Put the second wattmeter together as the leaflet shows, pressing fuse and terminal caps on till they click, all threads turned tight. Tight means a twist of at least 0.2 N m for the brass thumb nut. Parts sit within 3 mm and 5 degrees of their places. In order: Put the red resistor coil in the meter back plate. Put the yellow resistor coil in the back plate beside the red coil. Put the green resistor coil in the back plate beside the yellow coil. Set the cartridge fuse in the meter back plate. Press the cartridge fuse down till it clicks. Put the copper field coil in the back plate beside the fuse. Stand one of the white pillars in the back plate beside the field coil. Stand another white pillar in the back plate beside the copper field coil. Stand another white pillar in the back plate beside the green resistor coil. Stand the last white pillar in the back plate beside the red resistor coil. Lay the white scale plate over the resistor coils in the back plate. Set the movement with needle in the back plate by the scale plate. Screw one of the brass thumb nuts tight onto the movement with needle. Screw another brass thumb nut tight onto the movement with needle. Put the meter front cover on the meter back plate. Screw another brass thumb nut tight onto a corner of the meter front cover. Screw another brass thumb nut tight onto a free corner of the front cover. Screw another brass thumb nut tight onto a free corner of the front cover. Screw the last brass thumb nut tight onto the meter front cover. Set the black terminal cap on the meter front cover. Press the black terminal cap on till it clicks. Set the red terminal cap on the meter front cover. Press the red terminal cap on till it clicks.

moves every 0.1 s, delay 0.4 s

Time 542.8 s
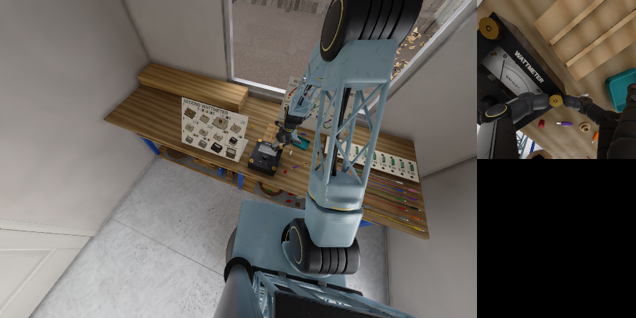C559 R565703392500600500588500548021t500477658i530625657m500521660r470624657e555530344

Rt500518490i500492506m500473482r500492506
Rt500518491i500492506m500472483r500492506
Ri500492506r500492506
R500500500500506500500i500492505r500492505
R500500500500516500500t500518490i500492505m500472482r500492505e498500500
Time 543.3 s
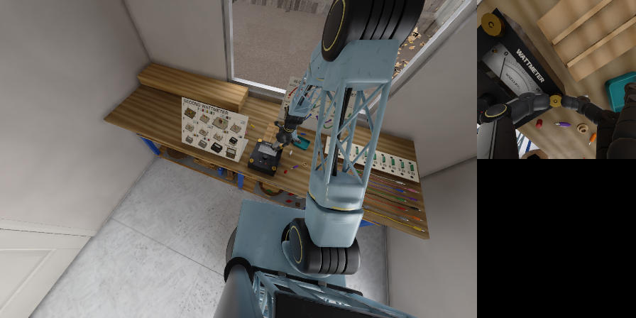C559 R565704392500600500588500548016t500478657i530619661m500517659r470619662e555530344

R500500500501524500500i500492505r500492505
R500500500501527500500i500492505r500492505
R500500500500527500500i500492505r500492505
R500500500500527500500i500492504r500493504
R500500500500527500500
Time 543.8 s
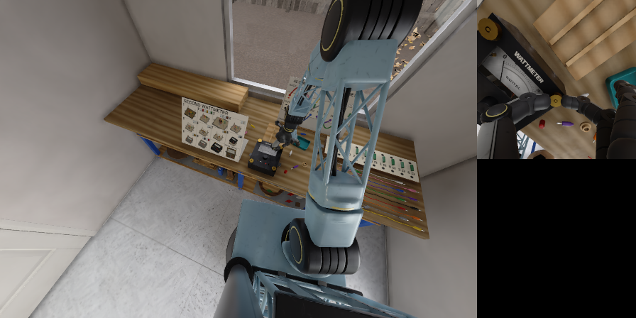C559 R565703392500600500595500530016t500478657i530606670m500518660r470606670e554530344

R500500500500526500500
R500500500500526500500i500498501r500499500
R500500500500526500500
R500500500500526499500
R500500500500526499500r500498501
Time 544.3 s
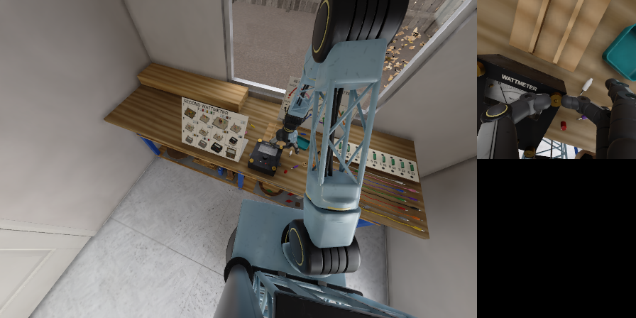C559 R565703392500600500599500486016t500479657i530596676m500518660r470597676e548530345

R500500500500527500500
R500500500500527500500
R500500500500526500500
R500500500500526500500
R500500500500526500500
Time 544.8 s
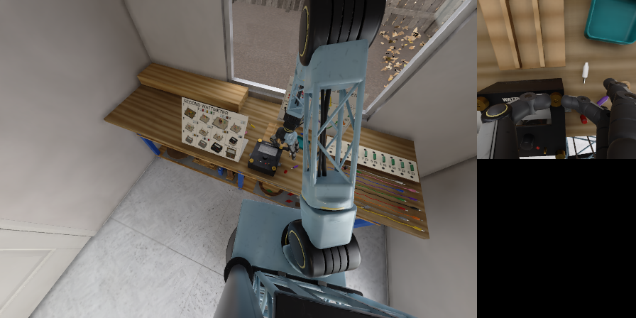C559 R565703392500600500582500442016t500479657i530595676m500518660r470596676e541531345

R500500500500526499500
R500500500500521499500
hold
hold
R500500500500500500500
